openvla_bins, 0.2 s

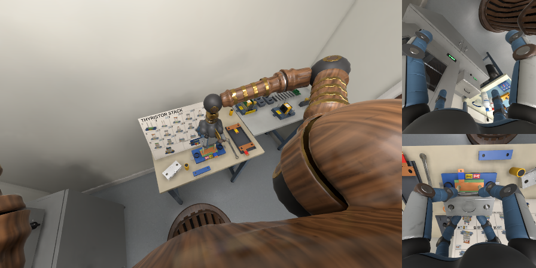R 53 33 803, 1 58 82, -91 -33 24, 73, tips 0 -47 178, 45 -3 178, -4 45 177, -46 4 178. L -523 343 169, 0 57 82, 93 -31 21, 195, tips 0 110 179, 110 0 179, 0 -110 179, -110 0 179. Base. Head -22 55. Camera 850, 0 -57 -82

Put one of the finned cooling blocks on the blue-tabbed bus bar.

128 139 143 128 128 128 76 128 128 128 128 128 128 128 128 128 128 128 128 128 128 128 128 128 128 255 128 128 128 128 128 128 128 128 128 128 128 128 128 128 128 128 128
